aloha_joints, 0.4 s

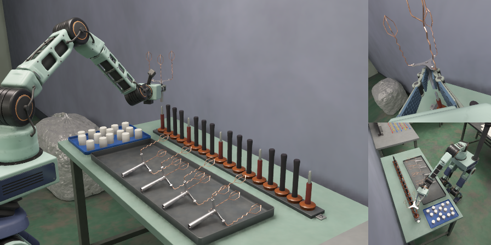R joints -24 59 -21 88 -19 -53 28, 823 211 219, 89 43 -14, 43 -90 0, 13. Torso joints 302. Base. Camera -505 -1156 696, 70 64 -32, 67 -74 -2
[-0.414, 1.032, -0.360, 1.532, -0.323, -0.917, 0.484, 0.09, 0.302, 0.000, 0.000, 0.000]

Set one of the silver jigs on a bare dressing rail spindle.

[-0.402, 1.058, -0.351, 1.523, -0.331, -0.936, 0.487, 0.00, 0.302, 0.000, 0.000, 0.000]
